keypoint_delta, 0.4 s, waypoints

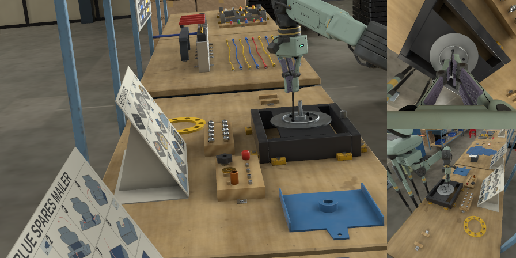R 254 435 1762, 3 100 -1, -63 2 78, 4. Base. Camera 614, -3 29 96, 100 9 0

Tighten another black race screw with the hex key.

R501501499488500497509500498
